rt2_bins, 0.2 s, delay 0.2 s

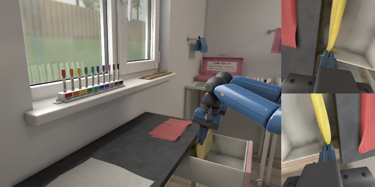R 407 -149 807, 17 0 -99, 99 0 17, 2. L 409 34 807, 18 0 -98, -98 0 -18, 2. Base. Camera 260 771 1163, 48 -84 -23, -87 -50 0

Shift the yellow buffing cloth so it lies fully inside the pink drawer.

0 119 128 118 128 129 126 255 120 128 117 128 128 128 255 128 128 128
